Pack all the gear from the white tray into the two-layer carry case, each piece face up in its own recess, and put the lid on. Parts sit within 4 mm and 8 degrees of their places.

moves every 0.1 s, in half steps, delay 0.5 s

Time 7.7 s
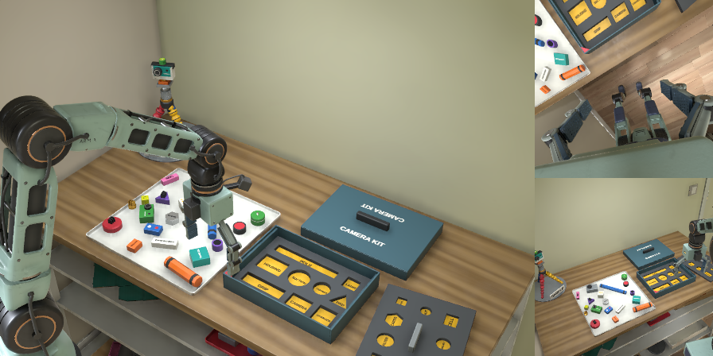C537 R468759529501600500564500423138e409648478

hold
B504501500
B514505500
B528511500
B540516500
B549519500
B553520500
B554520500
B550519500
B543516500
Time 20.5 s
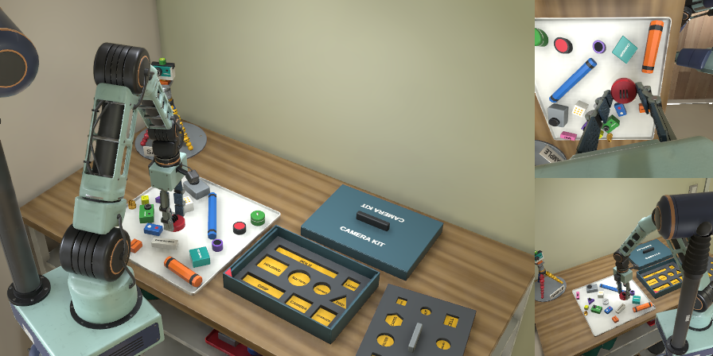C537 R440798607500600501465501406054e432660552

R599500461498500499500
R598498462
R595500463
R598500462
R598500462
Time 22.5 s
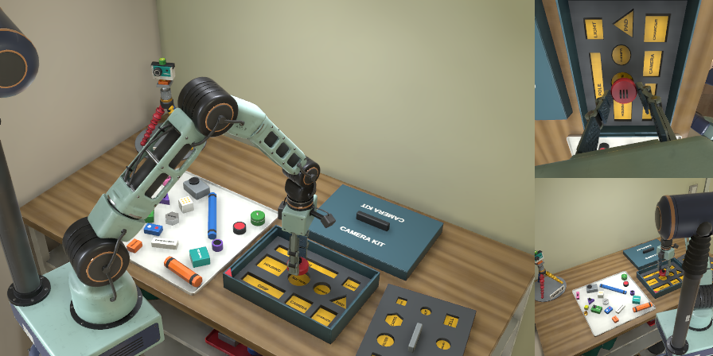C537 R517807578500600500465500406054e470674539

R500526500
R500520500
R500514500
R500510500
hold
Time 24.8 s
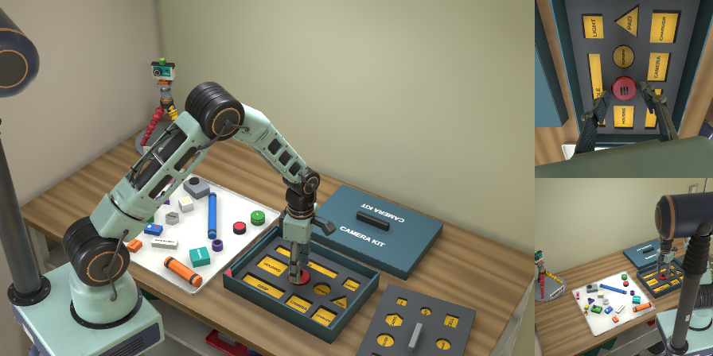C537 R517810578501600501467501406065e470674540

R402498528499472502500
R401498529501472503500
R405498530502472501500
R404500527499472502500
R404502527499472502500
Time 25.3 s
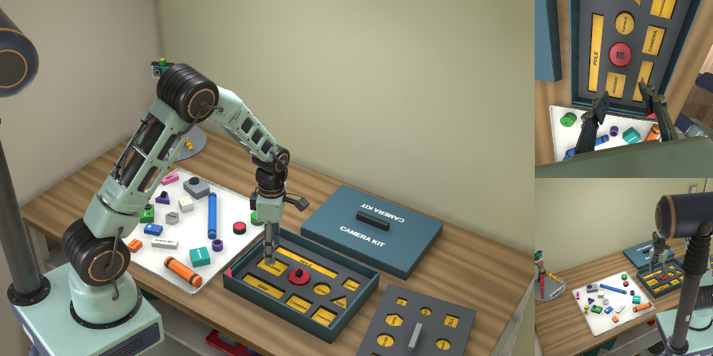C537 R495802584501600501489501401065e458665541

R407506527499474502500
R418516525500480500500e481504521
R437526518502488501500e490512525
R464530510501494503500
R488528504
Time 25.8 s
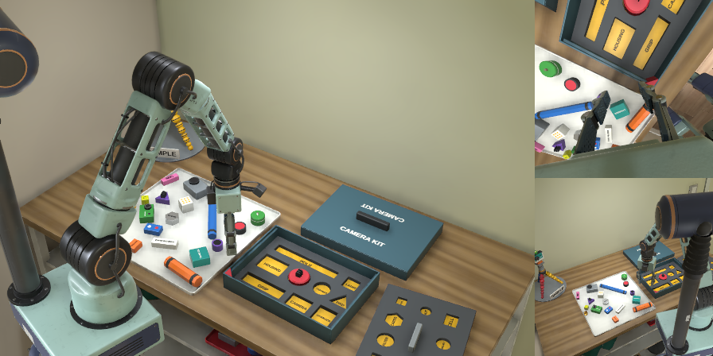C537 R468802592501600500517500401065e447661545

R499518502
hold
hold
hold
hold
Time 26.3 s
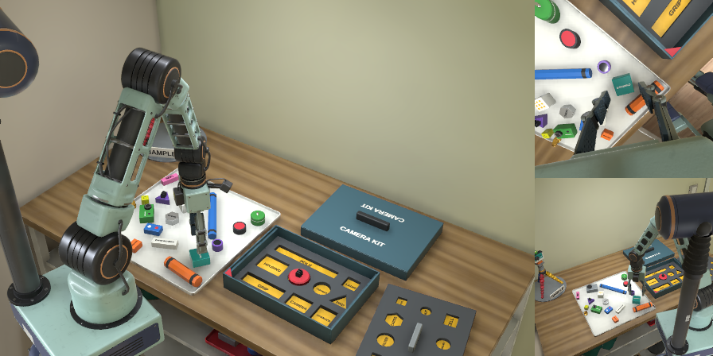C537 R451807597500600500530500405065e443664552

R501516498501500498500
R503534499
R503538499
R500532500
R500524500
R500516500
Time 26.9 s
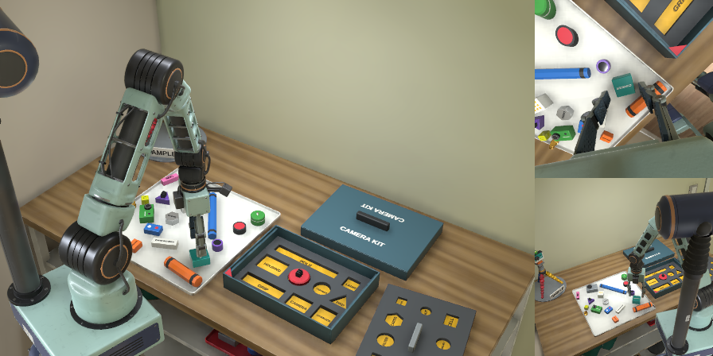C537 R451809597500600501530501405065e444665553

hold
hold
R500500500
R500500500501500498472
hold
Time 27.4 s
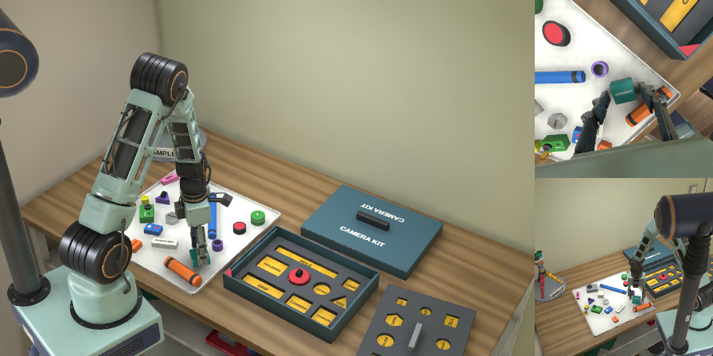C537 R451818597500600501530501405065e445670559

R500500500500500500500
hold
hold
hold
hold
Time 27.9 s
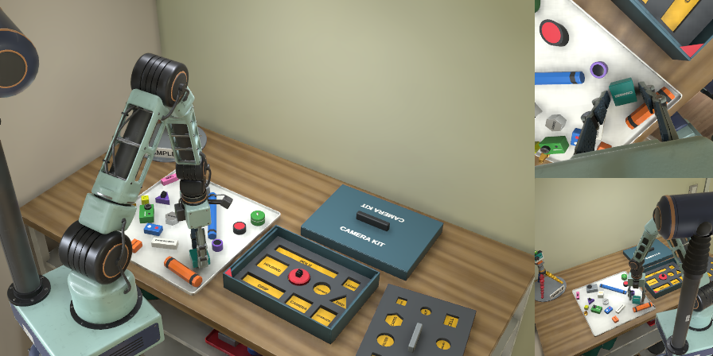C537 R451818597501600501530501405059e445670559

hold
R500474500
R503446499500502500500
R514426490500508500500
R532420478499514502500
R558436464499522502500
R578462452499528502500
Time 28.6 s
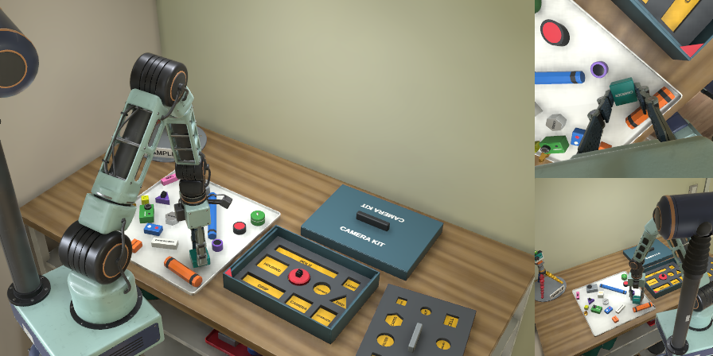C537 R451818597501600501530501405047e444668557

R588482444500530500500
R591492441500530500500
R590498442500530500500
R590500442499530497500
R590500442499530497500e533506472
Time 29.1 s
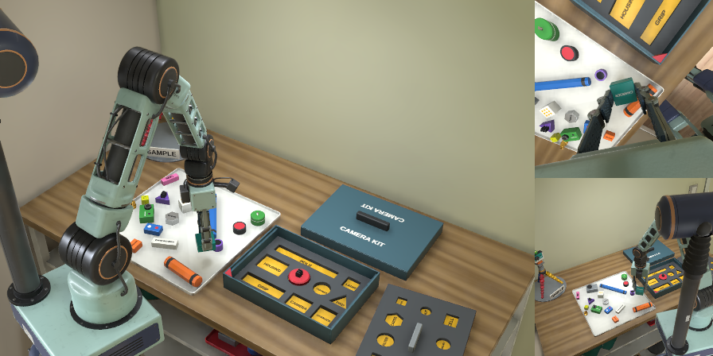C537 R463799589500600501514501401047e444658541

R591500441500530500500e538510472
R590500442500528500500e536512479
R588500444499528497500e533512479
R590500442499530497500e534516482
R590500442500530500500
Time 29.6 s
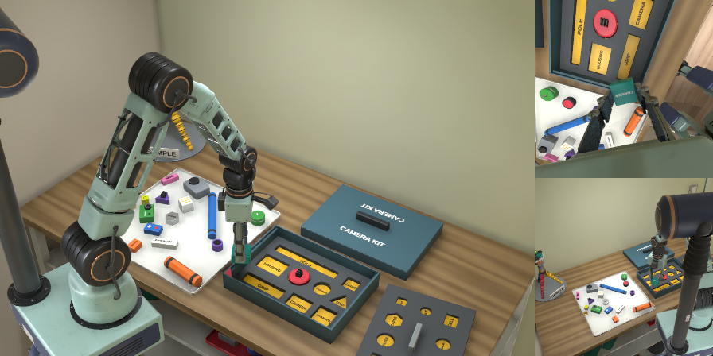C537 R486798575501600501488501401047e453659532

R590502442498530499500
R587506443499528497500
R577518450499522497500
R560530461500514500500
R533536479500508500500
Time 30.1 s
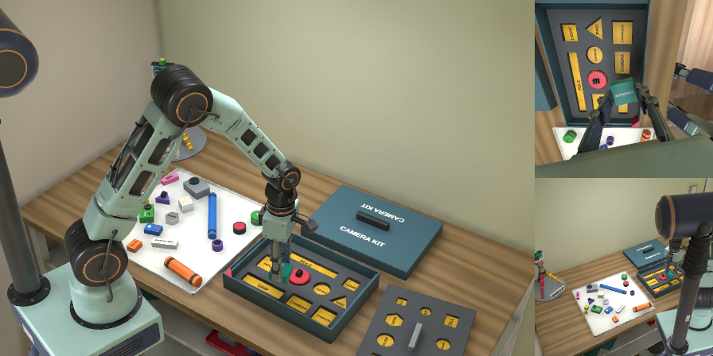C537 R511798559501600501461502408047e463663526

R512534493
R500518500499500497500
hold
R500500500
R500500500
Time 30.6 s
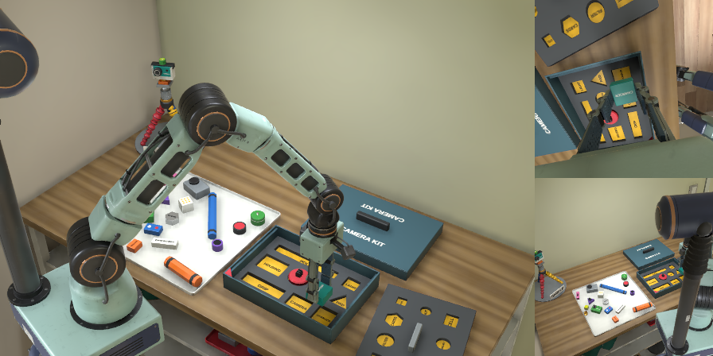C537 R531803546500600501443501418047e474671524

hold
hold
hold
R501516498
R503532499
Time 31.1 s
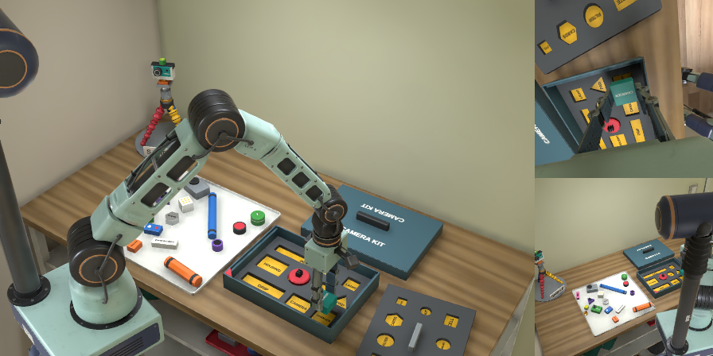C537 R532807546502600501442502418047e475672525

R503538499
R500532500
R498526499
R498520499
R500514500
R500510500
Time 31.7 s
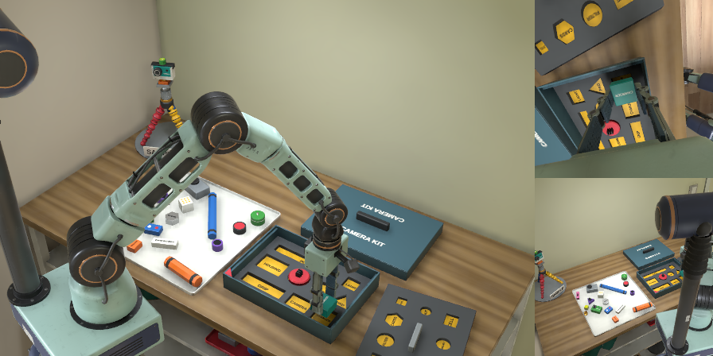C537 R532811546501600501442501418047e478676525

hold
hold
hold
hold
R500500500500500500510
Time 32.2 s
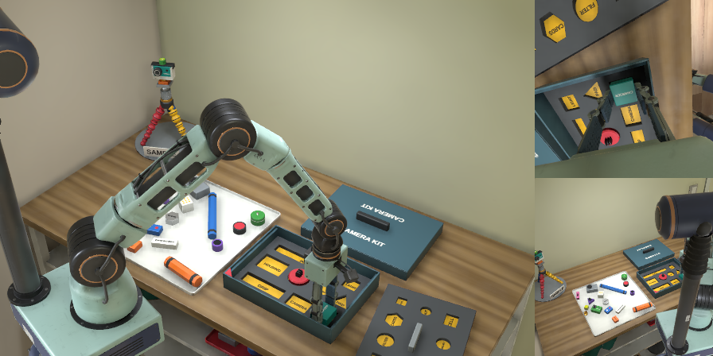C537 R532817545501600501442502418047e481679526

R500500500500500500507
hold
hold
hold
hold
R500474500
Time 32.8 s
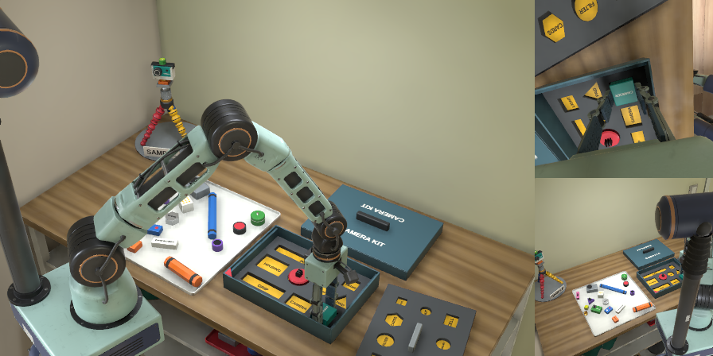C537 R532818545501600501442502418050e481679526

R496448502
R473434511498502499500
R447438522498502499489
R423456532497502498500e437450511
R409476538497504498500
R404490542497504498500
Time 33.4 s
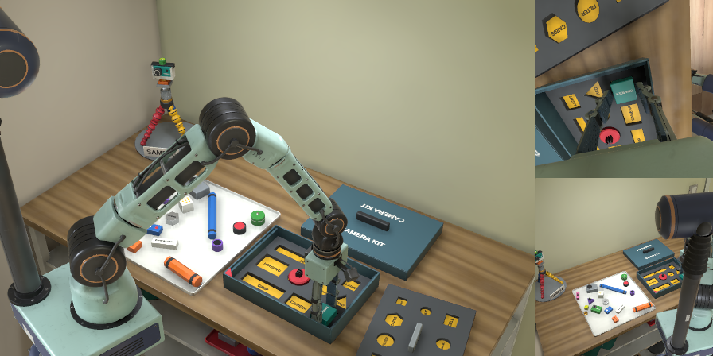C537 R532812546502600501442502418054e478675526

R403496541497504498500
R402498542498504496500
R404498542498504496500
R403498541497504498500
R403498541497504498500
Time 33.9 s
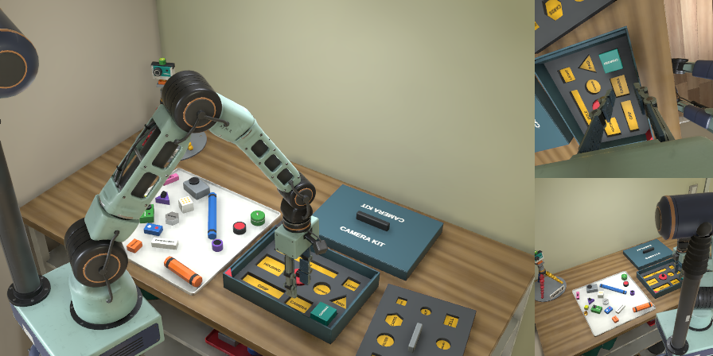C537 R511802554505600499440502420043e461663530

R403500541497504498500
R402500542497504498500
R403498541497502498500
R403498541497502498500
R402502542497504498500
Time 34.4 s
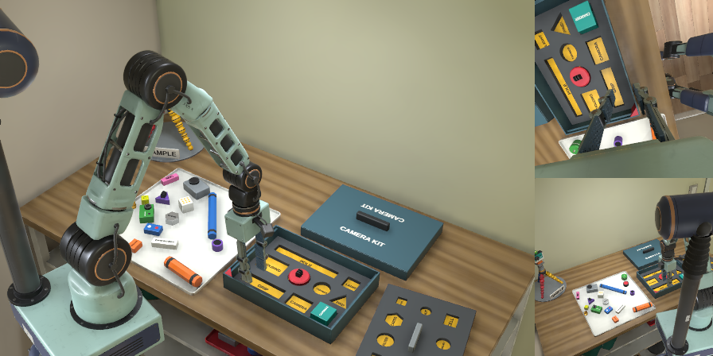C537 R484801565508600496437502423043e443657538

R405504540497504498500e456504523
R416514535497504498500
R433524527
R460532516
R487532505
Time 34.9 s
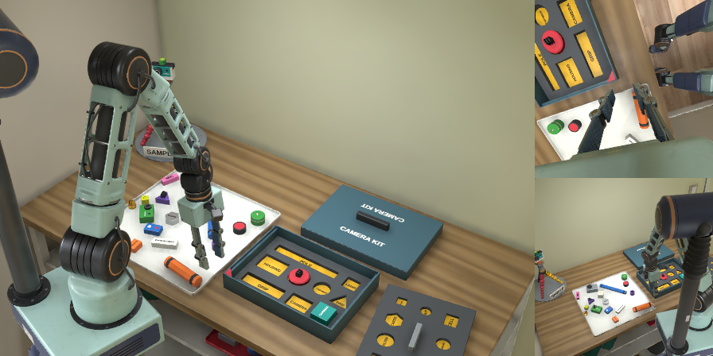C537 R456801577511599492434502425043e426656545

R499518502
hold
R500500500
hold
hold
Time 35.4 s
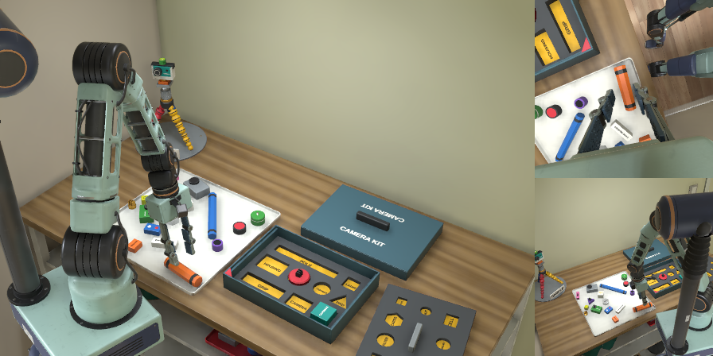C537 R441808582513599490433501426043e420660554

hold
R498518499
R498534499
R500538500
R500534500500498500500
R500526500
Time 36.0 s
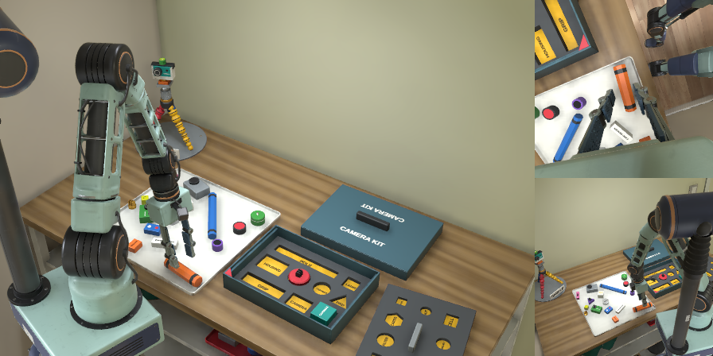C537 R441809583512599491433501426043e420660555

R500516500
R500506500
R500502500
hold
R500500500500500500476
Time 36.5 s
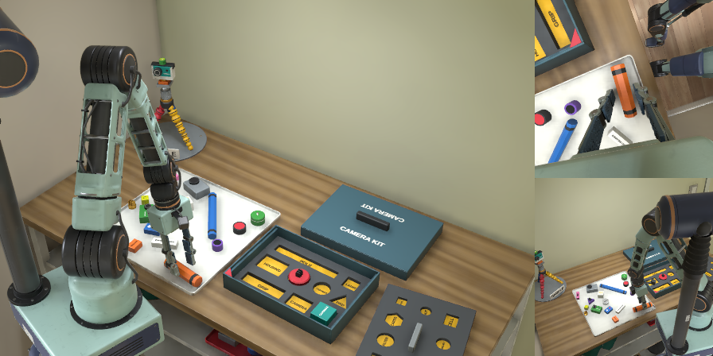C537 R441817582512599490434501425043e420666563

hold
hold
hold
hold
hold
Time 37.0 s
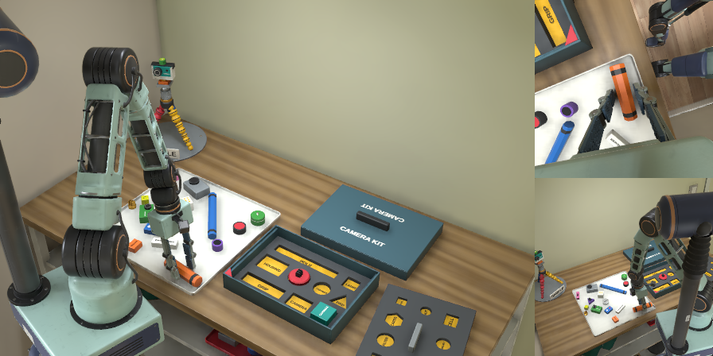C537 R441818583512599491434501425042e420667563

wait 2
R500476500
R502450501
R512428496
R529422493499498502500
R559434487499496502500
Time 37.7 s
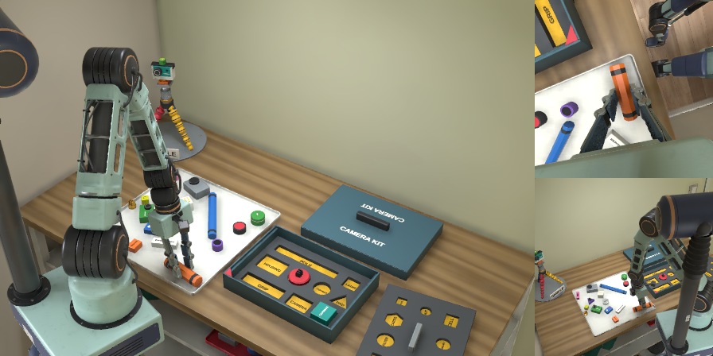C537 R441818582512599491434501425029e420667563

R583458481498494499500
R597480478498494499500
R599492478499494497500
R601498479
R601500479501494498500
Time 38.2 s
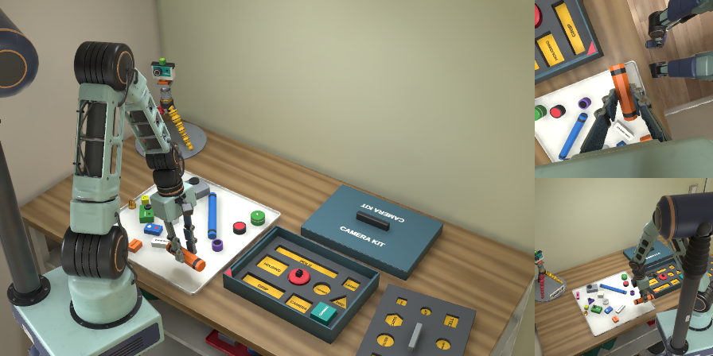C537 R448801581512599491435501424029e423656547

R599504478
R597508478499494497500
R582520483e552522506
R562532486499496497500
R534534492
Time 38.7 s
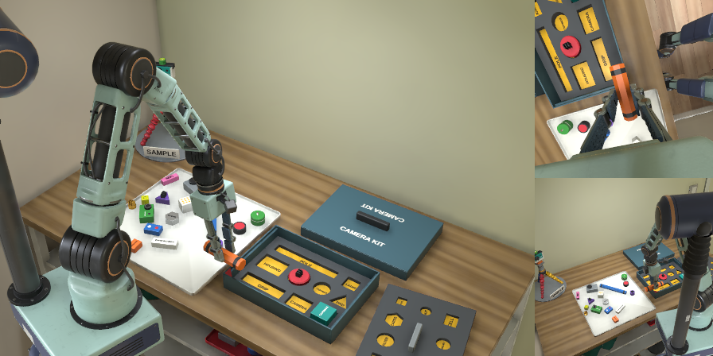C537 R475798575513599492439501421029e435657544

R511530498
R500518500
hold
hold
hold
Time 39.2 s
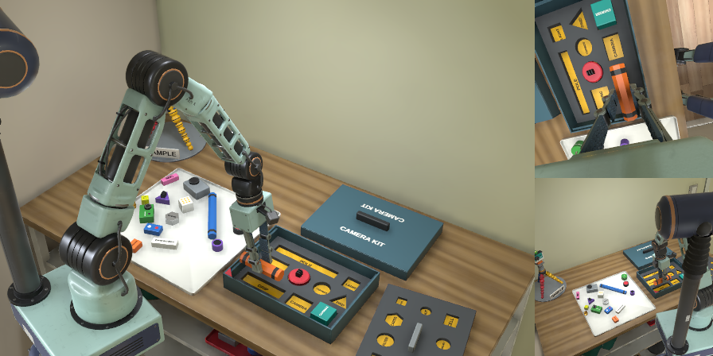C537 R495804571514599492442501418029e448663546

hold
R496516499
R494532501501500503500
R496536502
R497532501
R500526500
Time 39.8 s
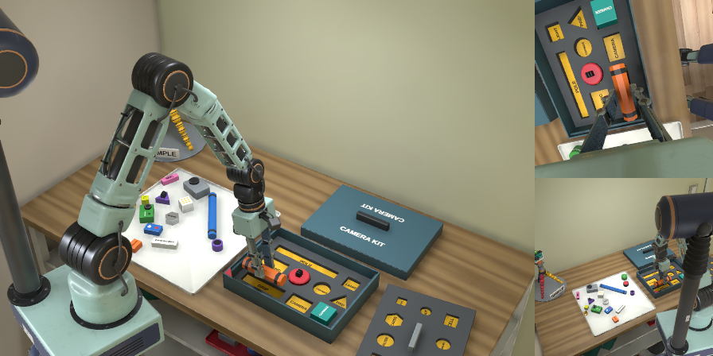C537 R495807571514599492442502418029e448664548

R500522500
R500516500
R500510500
hold
hold
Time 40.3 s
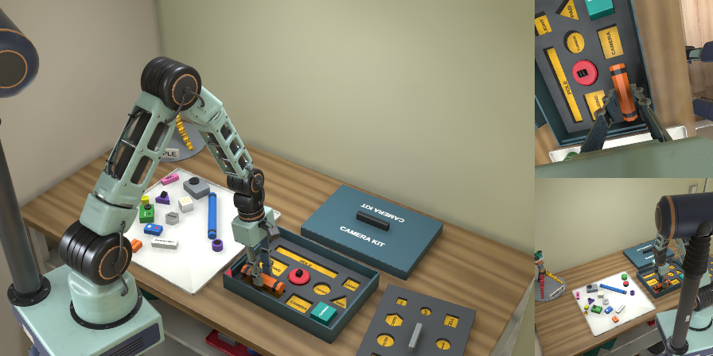C537 R494815571513599492442501418029e452669552

hold
R500500500500500500510
hold
hold
hold
hold
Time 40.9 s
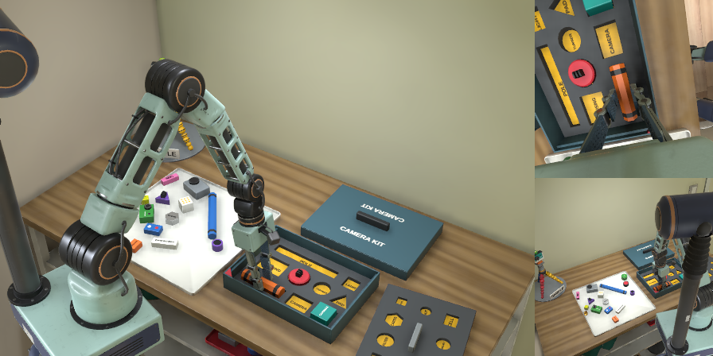C537 R494818571513599492442501418029e453670554

hold
R500476500
R498450503
R482436519502498501500
R466436540501496503517
R451456561501494503500
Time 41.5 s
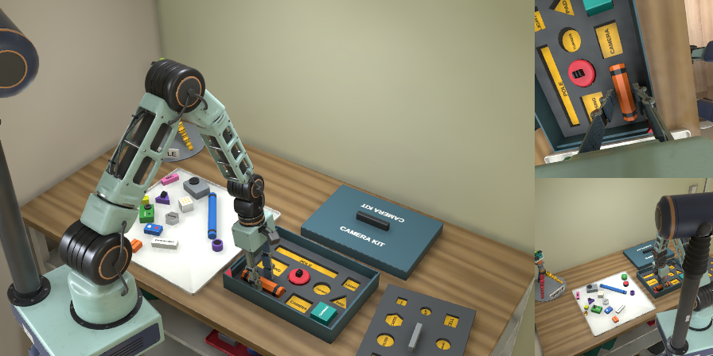C537 R494818571513599492442501418039e453670554

R441478576501492503500
R435492582502492504500
R435498579502492504500
R436500580502490504500
R434500583502490504500e487512527
